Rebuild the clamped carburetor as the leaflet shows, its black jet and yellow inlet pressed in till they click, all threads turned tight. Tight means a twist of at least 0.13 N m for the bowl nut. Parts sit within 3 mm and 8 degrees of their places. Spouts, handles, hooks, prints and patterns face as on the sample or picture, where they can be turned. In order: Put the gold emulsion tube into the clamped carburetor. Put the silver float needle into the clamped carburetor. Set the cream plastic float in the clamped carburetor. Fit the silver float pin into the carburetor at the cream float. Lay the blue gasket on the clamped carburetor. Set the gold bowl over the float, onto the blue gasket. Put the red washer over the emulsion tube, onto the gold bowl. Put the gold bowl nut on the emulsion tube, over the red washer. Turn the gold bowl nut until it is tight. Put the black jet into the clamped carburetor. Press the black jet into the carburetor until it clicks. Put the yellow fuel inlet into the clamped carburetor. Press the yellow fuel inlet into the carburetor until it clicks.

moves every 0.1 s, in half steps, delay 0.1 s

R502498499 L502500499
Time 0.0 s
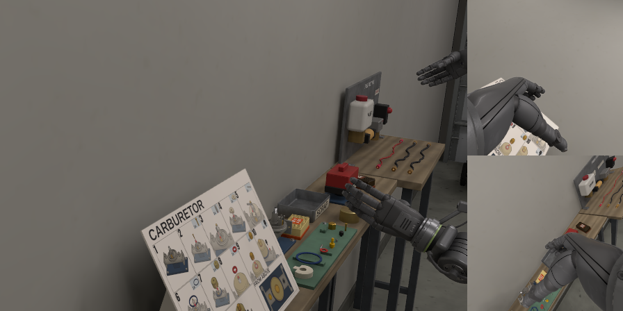C516 R631552660412536469483537591081t513490603i518589604m503590605r489590602l476588586e739548683 L571594533457485589580540545081t513510603i518411604m503411605r489410602l476412586e669621466

B504501500
B515504500
B529507500
B540510500
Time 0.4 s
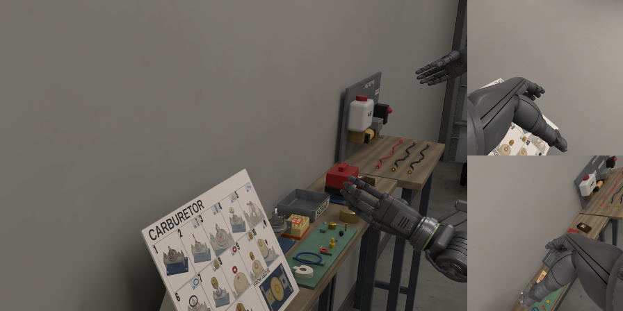C516 R627551661412535469483536591081t513490603i518589604m503590605r489590602l476588586e732548684 L567593534457485589580541545081t513510603i518411604m503411605r489410602l476412586e663621467

B547512500
B548513500
B543511500
B533508500
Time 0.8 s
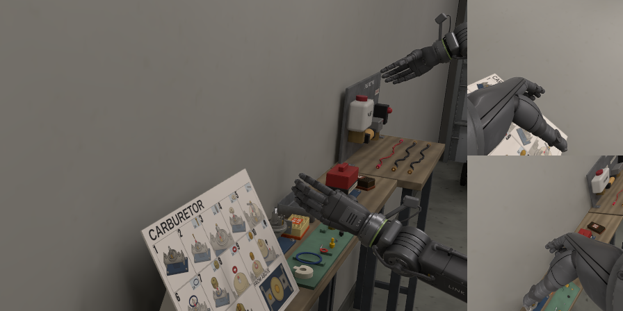C516 R605552665412536469483537591081t513490603i518589604m503590605r489590602l476588586e716548687 L545595538457486589580540545081t513510603i518411604m503411605r489410602l476412586e647621470

B521505500
hold
hold
hold
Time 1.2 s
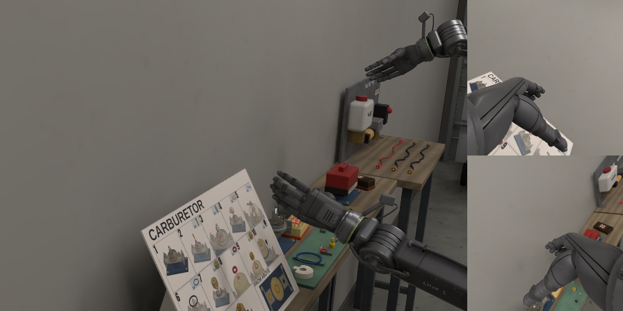C516 R598552666412536469483537591081t513490603i518589604m503590605r489590602l476588586e706549689 L538595539457485589580540545081t513510603i518411604m503411605r489410602l476412586e637620471

hold
hold
hold
hold
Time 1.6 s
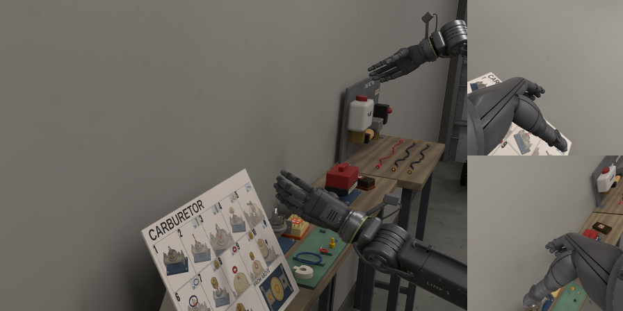C516 R598552666412536469483537591081t513490603i518589604m503590605r489590602l476588586e706548689 L538595539457485589580540545081t513510603i518411604m503411605r489410602l476412586e637621472

hold
R505498497
hold
L501498498
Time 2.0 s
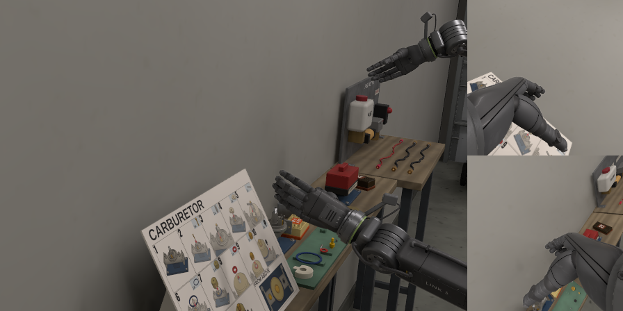C516 R599552666412536469483537591081t513490603i518589604m503590605r489590602l476588586e706548689 L539594539457485589580540545081t513510603i518411604m503411605r489410602l476412586e637621472

hold
hold
L502500501
L503500511498502501500
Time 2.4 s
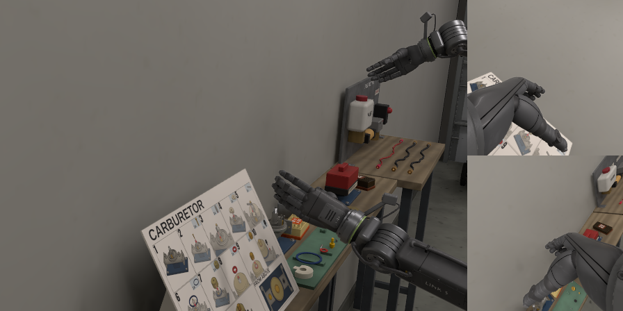C516 R598552666412536469483537591081t513490603i518589604m503590605r489590602l476588586e706548689 L538594539457485589580540545081t513510603i518411604m503411605r489410602l476412586e637621472

L504502535493508502500
L505504568487518502500
L511506605479528506500
L519508639470536510500
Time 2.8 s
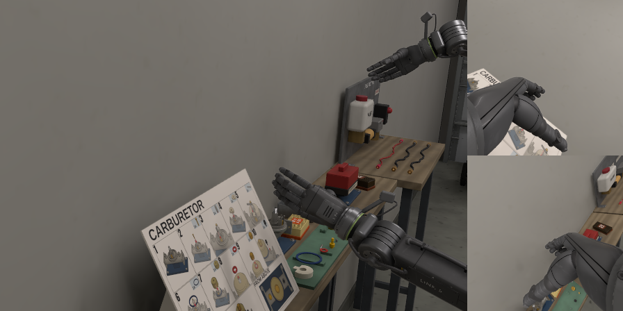C516 R599552666412536469483537591081t513490603i518589604m503590605r489590602l476588586e706548689 L539595546463489592582543538081t513510603i518411604m503411605r489410602l476412586e635622473

L532512666460544515500
L548518683450550523500
L563526690437554531500
L574540680425556541500e359474531
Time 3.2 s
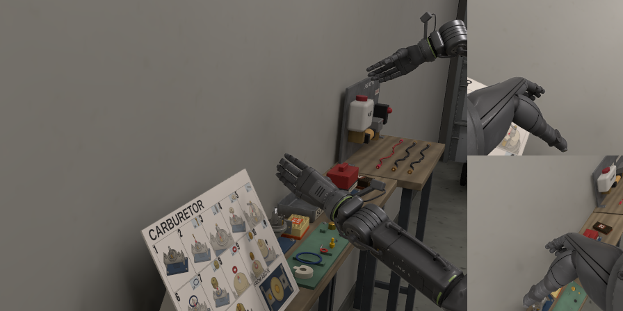C516 R598552666412536469483537591081t513490603i518589604m503590605r489590602l476588586e706548689 L545598574486508599583556507081t513510603i518411604m503410605r489410602l476412586e621625478

L578556661416554550500e354456530
L573574628410550557500e355438526
L558588592406542564500e364426524
L535598552402536569500e375416521
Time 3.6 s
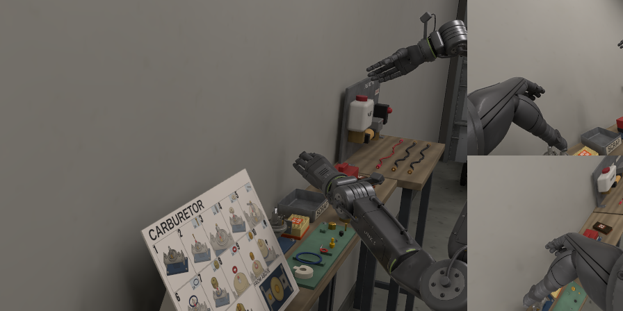C516 R598552666412536469483537591081t513490603i518589604m503590605r489590602l476588586e706548689 L558609600506551586560567456081t513510603i518411604m503410605r489410602l476412586e599621484

L508600517404528572500e389408517
L480594484408520571500e407406512
L456582458413512568500e422408508
L442564443424506561500e439414503
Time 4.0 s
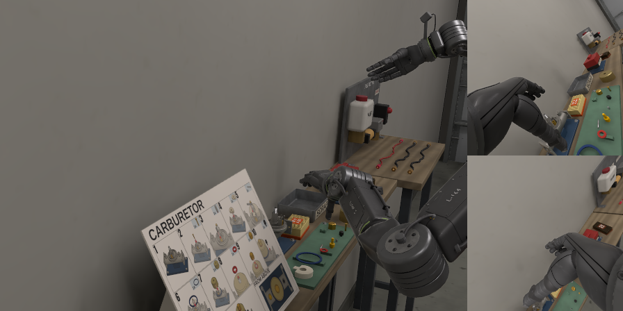C516 R598552666412536469483537591081t513490603i518589604m503590605r489590602l476588586e706548689 L558626602488587548526550417081t513510603i518411604m503410605r489410602l476412586e580608488

L438546436434502554500e454424501
L441530439445500544500e467438499
L451520448459498534500e477452500
L465510463472498523500
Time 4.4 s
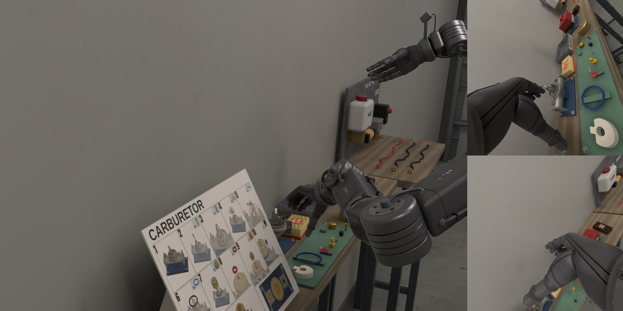C516 R598552666412536469483537591081t513490603i518589604m503590605r489590602l476588586e706548689 L547634592461591516513522403081t513510603i518411604m503410605r489410602l476412586e572595488

hold
L493500489
L499500496498500501500
hold
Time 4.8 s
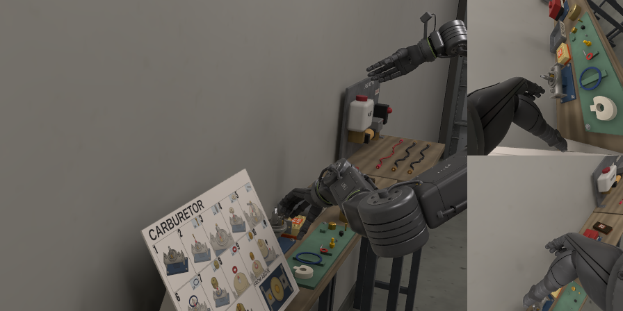C516 R598552666412536469483537591081t513490603i518589604m503590605r489590602l476588586e706548689 L544635588454589507512514402081t513510603i518411604m503410605r489410602l476412586e570592487

hold
hold
L502498499
hold
L505496497
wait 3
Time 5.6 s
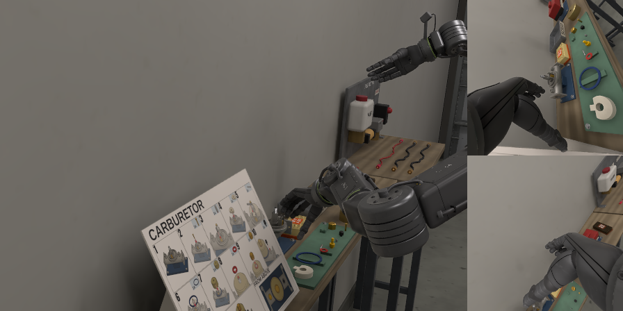C516 R598552666412536469483537591081t513490603i518589604m503590605r489590602l476588586e706548689 L544635588455589507512514402081t513510603i518411604m503410605r489410602l476412586e570592487

hold
R502502494496498501500
R498508485485496502500e500502500
R493516469466490502500e499506502
R488524449441486503500e499512504
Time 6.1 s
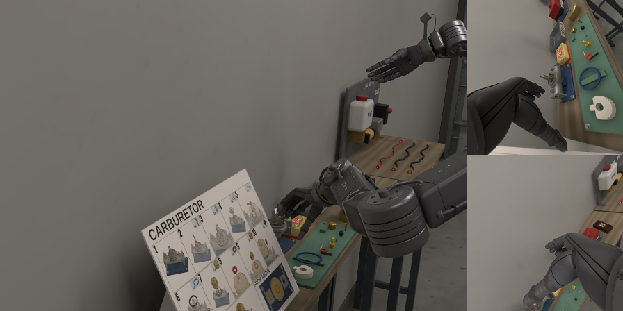C516 R598553665412534466481541589081t513490603i518589604m503590605r489590602l476588586e706549689 L544635588455589507512514402081t513510603i518411604m503410605r489410602l476412586e570592487

R486526429413482506500e496522505
R484522412386480506500e495534509
R482506405358482506500e492542512
R480484411334486505500
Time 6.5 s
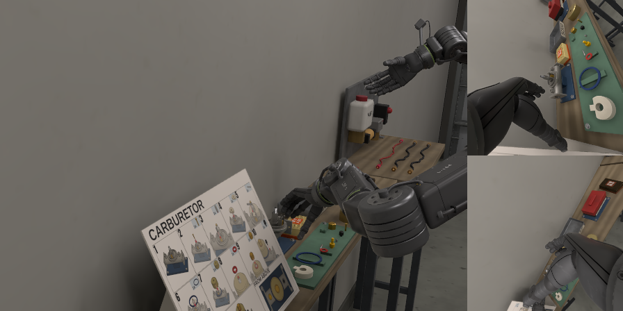C516 R596556655415514449473572564081t513490603i518589604m503590605r489590602l476588586e706552690 L544635588455589507512514402081t513510603i518411604m503410605r489410602l476412586e570592487

R477462431310494502500
R470448468290506497500
R459450517276516488500
R447474566269528478500
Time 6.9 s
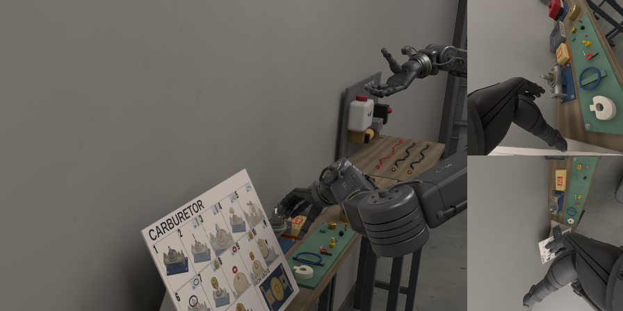C516 R592550643418460460470591472081t513490603i518589604m503590605r489590602l476588586e704558691 L544635588455589507512514402081t513510603i518411604m503410605r489410602l476412586e570592487

R437520609267542469500e463560514 Le500502500
R437580636272554460500e459554511
R447642639285566451500e455546510
R470698623302576444500e456542508
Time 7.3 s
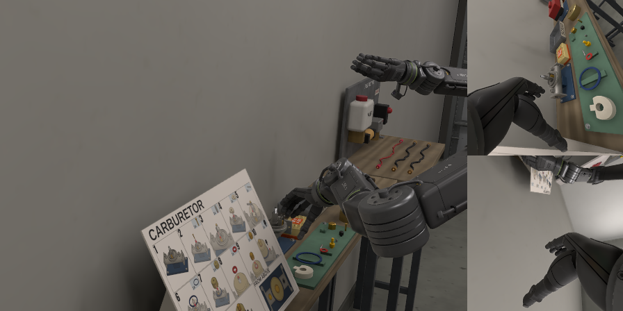C516 R581553663412478543458490410081t513490603i518589604m503590605r489590602l476588586e697570694 L544635588455589507512514402081t513510603i518411604m503410605r489410602l476412586e570592487

R496742593321582435500e452540507
R507782546335578424500e436550506
R510802495347570419500e418568503
R517792451365562421500e407578496
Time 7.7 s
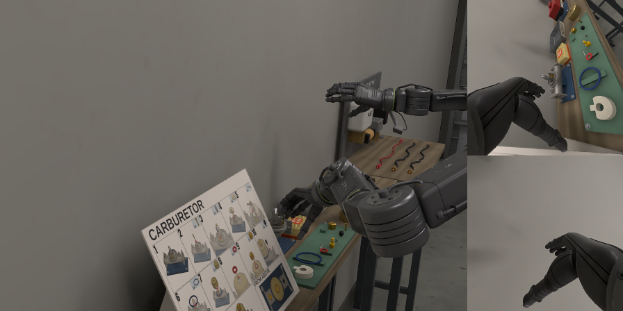C516 R579595678444563554418448476081t513490603i518589604m503590605r489590602l476588586e688578695 L544635588455589507512514402081t513510603i518411604m503410605r489410602l476412586e570592487

R526754424389554425500e412576489
R536700419415546435500e427560487
R536644429440534449500
R525588449464522466500
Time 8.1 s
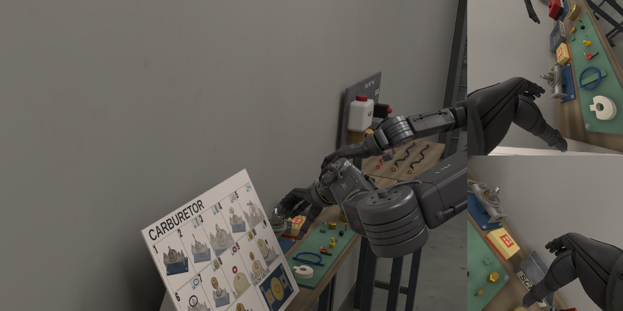C516 R584638666489599511405486526081t513490603i518589604m503590605r489590602l476588586e676588693 L544635588455589507513514402081t513510603i518411604m503410605r489410602l476412586e570592487

R515544471
hold
R503506497496502499500
R501500498
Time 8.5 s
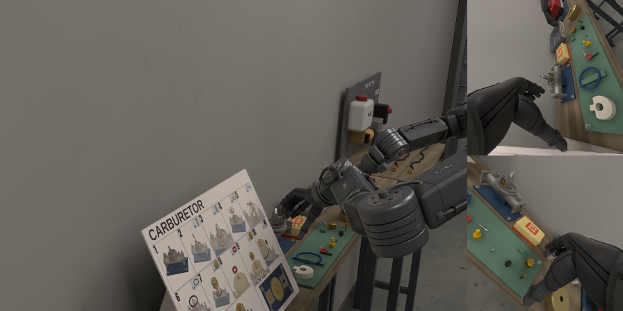C516 R587646661500600501406500534081t513490603i518589604m503590605r489590602l476588586e673591692 L544635588455589507513514402081t513510603i518411604m503410605r489410602l476412586e570592487

R501498498500500500500
hold
R502498499t500505501i500495501m500495500r500495500l500497502
R502500499t500510501i500490501m500489500r500489500l500492504
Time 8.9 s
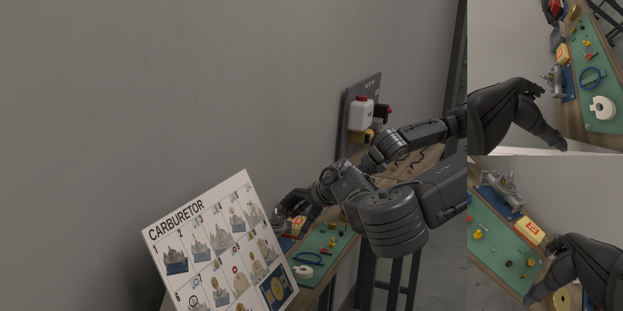C516 R587646661500600500406500534081t513490603i518589604m503589605r489590602l476588586e673591692 L544635588455589507512514402081t513510603i518411604m503410605r489410602l476412586e570592487

R502504501t500511501i500487501m500488500r500488500l500491504
R502506499t500512500i500489500m500488500r500488500l501491504
R502508499t500512500i500489500m500488500r500488500l500492502
R502510499t500512500i500489500m500488500r500488500l500489501
